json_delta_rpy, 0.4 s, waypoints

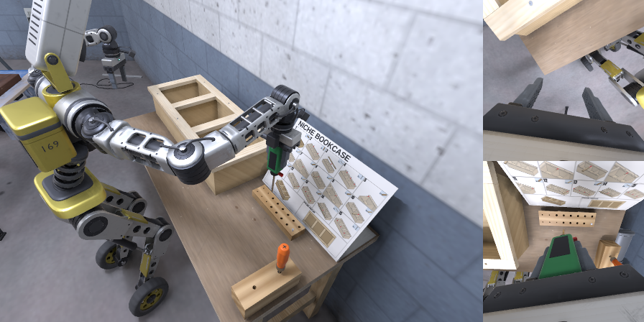R 394 -568 263, 0 1 -100, 0 -100 -1, 42. L 334 300 253, -5 -1 -100, -82 -57 5, 78. Base. Camera -137 -912 810, 55 51 -66, 68 -73 1

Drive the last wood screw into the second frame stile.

{"right": {"position": {"x": -12.5, "y": -82.5, "z": -36.3}, "rotation": {"roll": -0.3, "pitch": -0.1, "yaw": 0.0}, "grip": 0.29}, "left": {"position": {"x": -0.1, "y": 0.2, "z": 0.0}}, "base": {"forward": 0.0, "left": -0.1, "turn_left": 0.0}}
